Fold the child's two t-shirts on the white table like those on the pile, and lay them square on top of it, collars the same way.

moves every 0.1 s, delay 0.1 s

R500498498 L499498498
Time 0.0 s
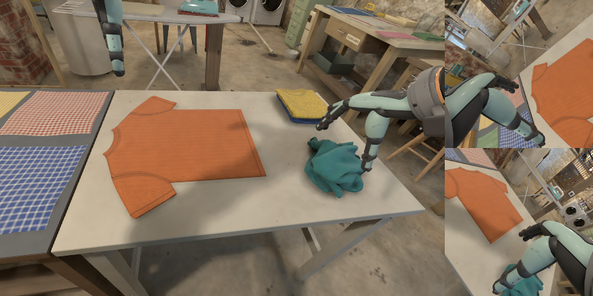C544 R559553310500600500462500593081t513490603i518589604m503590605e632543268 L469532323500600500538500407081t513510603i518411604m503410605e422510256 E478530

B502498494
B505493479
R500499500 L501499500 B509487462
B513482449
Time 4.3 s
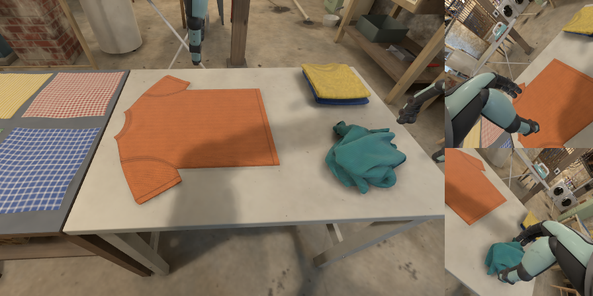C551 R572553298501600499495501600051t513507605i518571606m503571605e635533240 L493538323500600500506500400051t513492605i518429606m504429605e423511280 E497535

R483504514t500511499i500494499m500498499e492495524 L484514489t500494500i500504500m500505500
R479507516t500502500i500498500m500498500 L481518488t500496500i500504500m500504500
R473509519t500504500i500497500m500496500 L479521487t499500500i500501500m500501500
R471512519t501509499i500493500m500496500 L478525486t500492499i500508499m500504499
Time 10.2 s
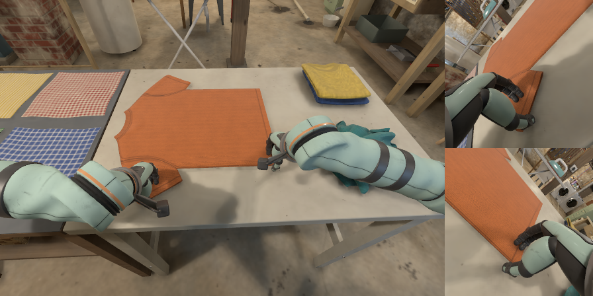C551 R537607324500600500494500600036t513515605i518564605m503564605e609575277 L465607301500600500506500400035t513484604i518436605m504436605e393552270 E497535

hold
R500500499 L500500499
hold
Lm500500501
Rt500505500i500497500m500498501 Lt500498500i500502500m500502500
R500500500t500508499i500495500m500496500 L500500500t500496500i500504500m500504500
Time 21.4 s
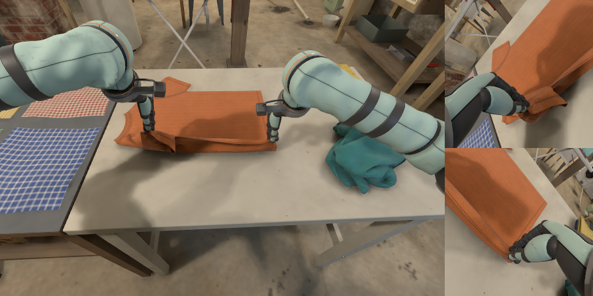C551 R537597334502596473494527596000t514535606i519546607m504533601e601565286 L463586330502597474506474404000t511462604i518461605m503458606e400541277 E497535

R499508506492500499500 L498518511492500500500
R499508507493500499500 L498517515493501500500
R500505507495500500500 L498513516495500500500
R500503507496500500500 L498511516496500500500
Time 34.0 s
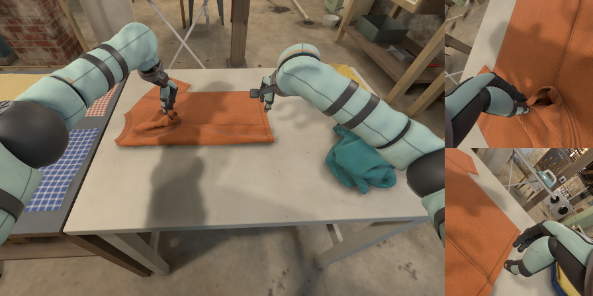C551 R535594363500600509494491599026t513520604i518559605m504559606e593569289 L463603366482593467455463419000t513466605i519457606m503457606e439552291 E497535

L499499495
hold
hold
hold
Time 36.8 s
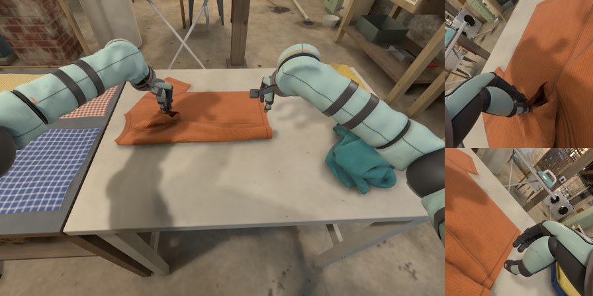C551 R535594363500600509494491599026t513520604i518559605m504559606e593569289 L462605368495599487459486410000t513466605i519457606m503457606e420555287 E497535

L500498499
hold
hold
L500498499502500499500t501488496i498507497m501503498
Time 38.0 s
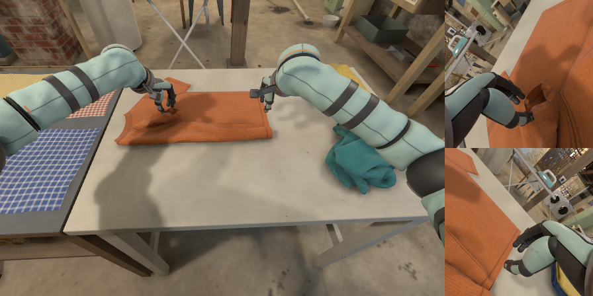C551 R535594363500600509494491599026t513520604i518559605m504559606e593569289 L462604370500600499458499409027t513480605i518441605m503441605e416557285 E497535

hold
hold
hold
L500497504500498500500
L501495508500496500500
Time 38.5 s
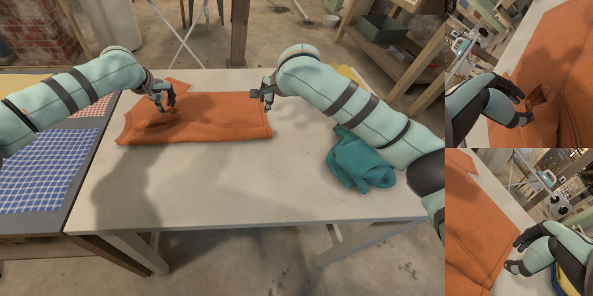C551 R535594363500600509494491599026t513520604i518559605m504559606e593569289 L462604370500600500459500409027t513480605i518441605m503441605e416557285 E497535

L501493508501495500500
L499490507502493500500
L498488505503491499500
L498487503503490499500
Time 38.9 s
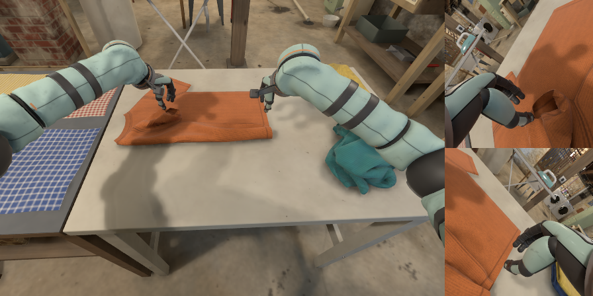C551 R535594363500600509494491599026t513520604i518559605m504559606e593569289 L462601374500600502468502405027t513480605i518441605m503441605e418555286 E497535

L498485502503489499500
L497483501504490499500
L497484499504491499500
L497486498503492500500
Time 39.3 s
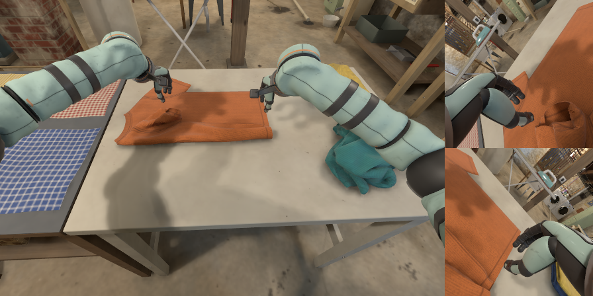C551 R535594363500600509494491599026t513520604i518559605m504559606e593569289 L461595376501600507483507402027t513480605i518441605m503441605e417552286 E497535

L497490498501495500500
hold
hold
hold
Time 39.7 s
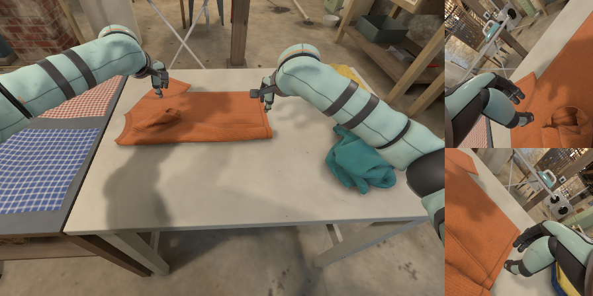C551 R535594363500600509494491599026t513520604i518559605m504559606e593569289 L460592376501600508489509401027t513480605i518441605m503441605e416550286 E497535

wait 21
R500498496499500500500i500499500m500499500 L504498492500499500500
R500498493t500504499i500497499m500498499 L507498485499497500500
R499498492498500500500t500501500i500499500m500499500 L509499482498496500500
R499499491 L510498481498496500500e499495500
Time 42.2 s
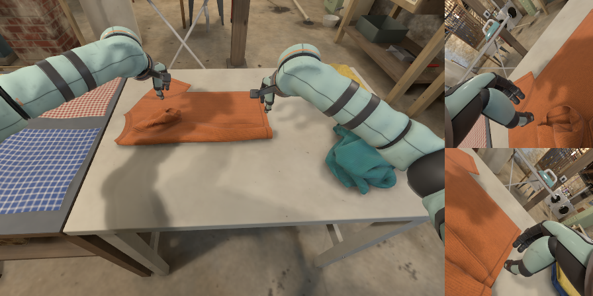C551 R535594361500600508494492600023t513522604i518557605m504558605e594569289 L462592372501600507492508401027t513480605i518441605m503441605e415550285 E497535

R500500490498500500500 L511499481498496500500
R500500490497500500500 L511499480497495500500
R499500489497500500500 L512499479497495500500
R499501489497500500500 L513499479497495500500
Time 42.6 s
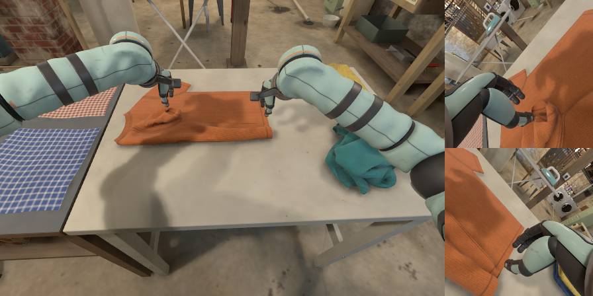C551 R535594357500600504494496600024t513521604i518558605m504558606e595569288 L467593364501600504499504400027t513480605i518441605m503441605e413547285 E497535

R499501489 L513500479497495500500
R499501488498500500500 L513501479497496500500
R499502487 L515502478498497500500
R499502486 L516504478
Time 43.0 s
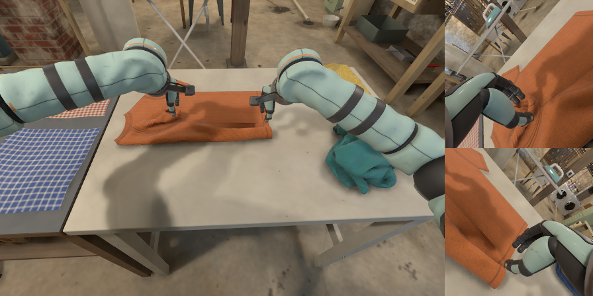C551 R534595352500600501494499600024t513521604i518558605m504558606e596570287 L473594355500600500505500400027t513480605i518441605m503441605e414546285 E497535

R499503487 L515507480
R498504489 L513509483
R498506492 L509511488
R499507495 L505513493
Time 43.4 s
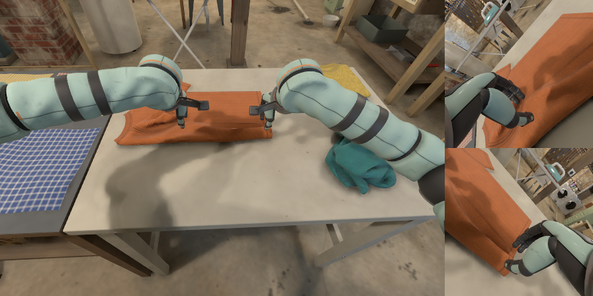C551 R534598348500600501494499600024t513521604i518558605m504558606e598571286 L479597347500600500506500400027t513480605i518441605m503441605e415548286 E497535

R499509497 L502515496
R499510498 L501514497
R499506498 L501508498
L500502499
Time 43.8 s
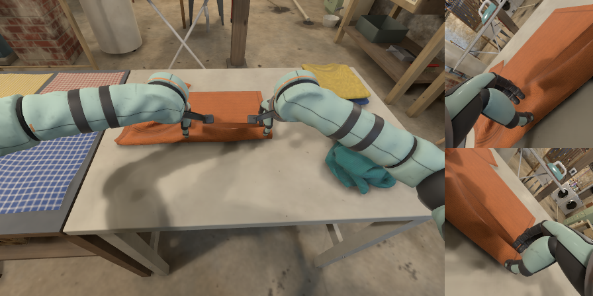C551 R534602347500600500494500600024t513521604i518558605m504558606e598574285 L481604346500600500506500400027t513480605i518441605m503441605e416552286 E497535

R500498499
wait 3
L500499499
L500499500
hold
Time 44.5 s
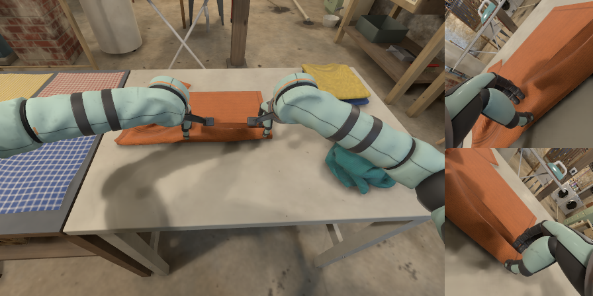C551 R534603347500600500494500600024t513521604i518558605m504558606e598574285 L481605346500600500506500400027t513480605i518441605m503441605e416552286 E497535

hold
hold
R500502499 L500499499
R500505499 L500501499
R500505499 L500502499
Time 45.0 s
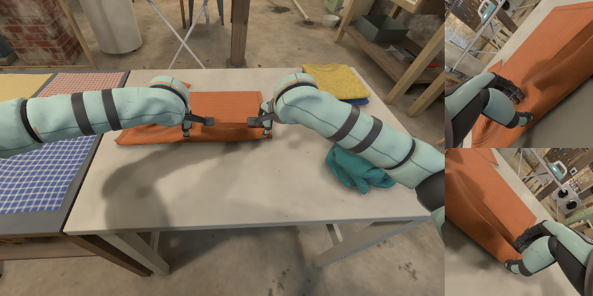C551 R534604347500600500494500600024t513521604i518558605m504558606e598574285 L481605346500600500506500400027t513480605i518441605m503441605e416552286 E497535

R499504499 L499501498
R499502498
R500500497 L500499497
R500499496 L500498494
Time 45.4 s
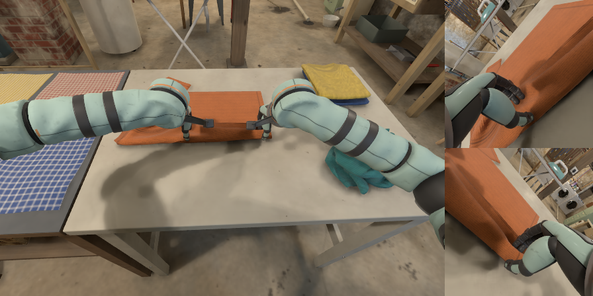C551 R534606347500600500494500600024t513521604i518558605m504558606e598575284 L481606346500600500506500400027t513480605i518441605m503441605e416553286 E497535

R500498494 L500498492
R500498493 L501499491t500499500
R500498493 L501499490e499497500
R500498493 L500498490
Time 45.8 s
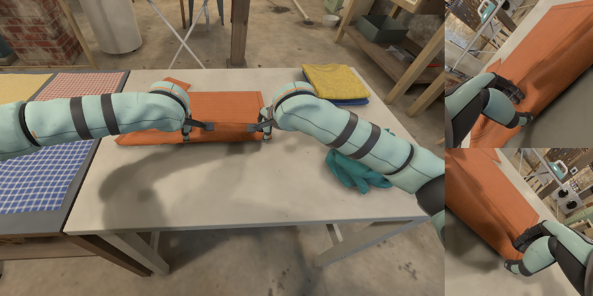C551 R534606345500600501494499600024t513521604i518558605m504558606e599575284 L481606343500600500506500400026t513480605i518441605m503441605e415552285 E497535

R501499493 L500498491
R500499495
hold
Lt500501500
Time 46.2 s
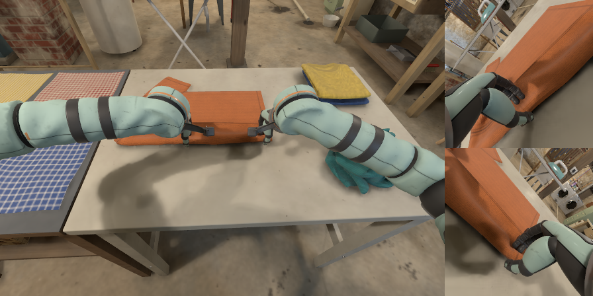C551 R534606343500600501494499600024t513521604i518558605m504558606e600576283 L481606340500600500506500400026t513479605i518441605m503441605e414551285 E497535

hold
L500498498
R500498496 L500498496
R500498494 L500498494
R500499492 L500499492
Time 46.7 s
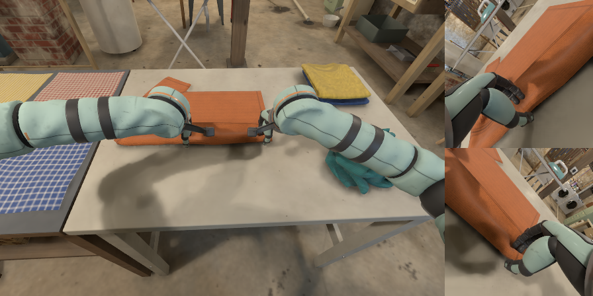C551 R534606342500600500494500600024t513521604i518558605m504558606e600576283 L481606339500600500506500400027t513480605i518441605m503441605e414551285 E497535

R500499491 L500499491
R501499492 L500499491
R501498492 L500499492
R500498492 L500498492
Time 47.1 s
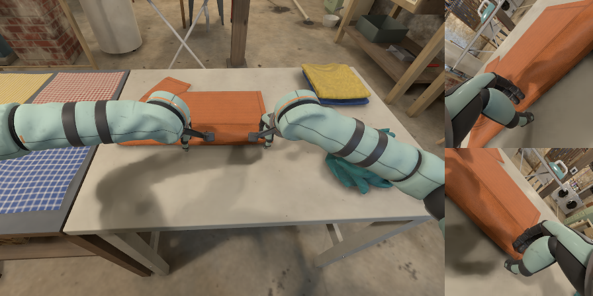C551 R534606339500600501494499600024t513521604i518558605m504558606e602576282 L481606336501600500506500400027t513480605i518441605m503441605e413551284 E497535

R500499493 L500498493
hold
hold
hold
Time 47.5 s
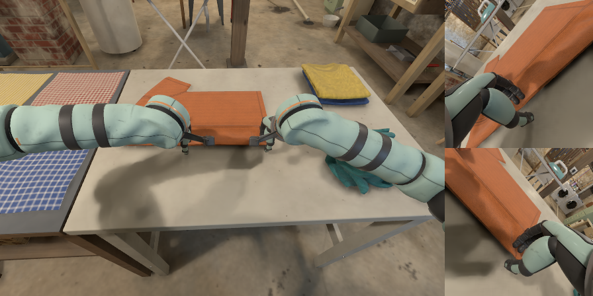C551 R534606337500600500494500600024t513521604i518558605m504558606e602576281 L481606334500600500506500400027t513480605i518441605m503441605e413551284 E497535

hold
R500491498 L500491498
R500484497 L500484497
R500481497 L498482497
R501481498 L496482498
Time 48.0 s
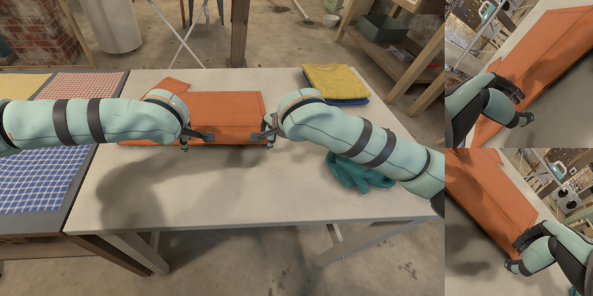C551 R534601336500600501494499600024t513521604i518558605m504558606e603573282 L481601334500600500506500400027t513480605i518441605m503441605e412548284 E497535

R502482500 L493482500
R502483502 L490483501
R502485503 L486484503
R503486504 L483486504
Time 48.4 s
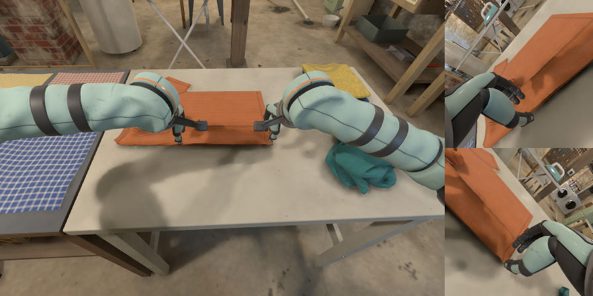C551 R535594337500600500494500600024t513521604i518558605m504558606e603569284 L477594334500600500506500400027t513480605i518441605m503441605e408544282 E497535

R503488504 L482489505
R503491504 L484492505
R502494503 L490495502
L496497500
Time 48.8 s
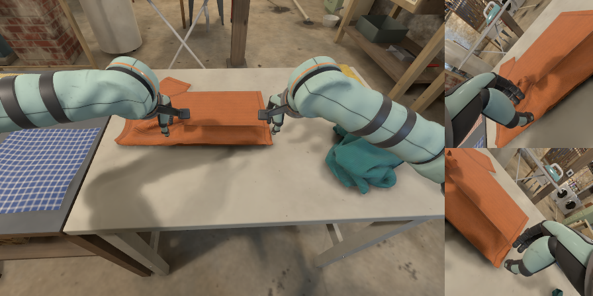C551 R537591339500600500494500600024t513521604i518558605m504558606e603567284 L470591337501600500506500400027t513480605i518441605m503441605e404542279 E497535

hold
hold
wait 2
R499499498
hold
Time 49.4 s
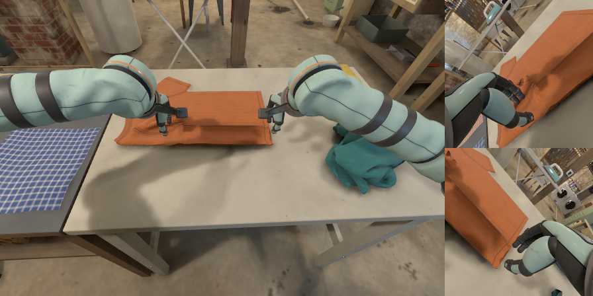C551 R536591339500600500494500600024t513521604i518558605m504558606e603567284 L470591337500600500506500400027t513480605i518441605m503441605e404542279 E497535

hold
hold
L499499505500504500500
L498499511500507500500
L497499514500508500500
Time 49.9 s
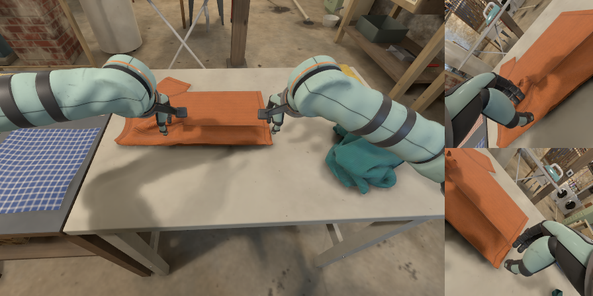C551 R536591339500600500494500600024t513521604i518558605m504558606e603567284 L470591339500600500502500400027t513480605i518441605m503441605e404543279 E497535

L497500514501509500500
L498500515501510500500
L498500516500510500500
L497502515500510500500
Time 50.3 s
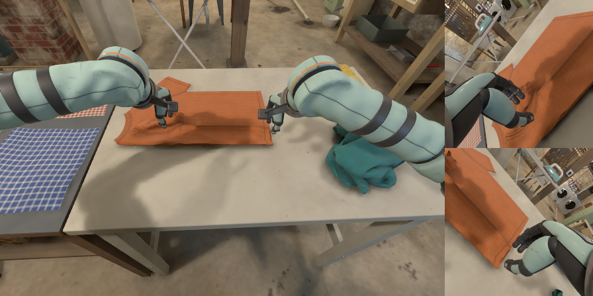C551 R536591339500600500494500600024t513521604i518558605m504558606e603567284 L469592346500600500488500401027t513480605i518441605m503441605e404546279 E497535

L498503515501511500500
L498503515501511500500
L498505514500511500500
L499508512500512500500
